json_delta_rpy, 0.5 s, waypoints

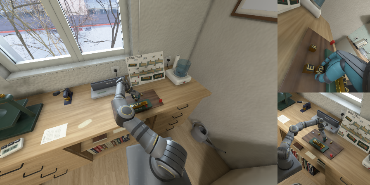R 552 58 38, 0 0 -100, -33 -94 0, 20, tips 12 17 105, 13 62 106, 5 37 63. Camera 19 143 683, 68 -14 -72, -20 -98 0

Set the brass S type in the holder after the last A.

{"arm": {"position": {"x": 0.4, "y": -0.4, "z": -2.6}, "grip": 0.15, "thumb": {"thumb_x": 0.0, "thumb_y": 6.0, "thumb_z": 0.0}, "index": {"index_x": 0.0, "index_y": -8.0, "index_z": 0.0}, "middle": {"middle_x": 0.0, "middle_y": -0.3, "middle_z": -0.3}}}
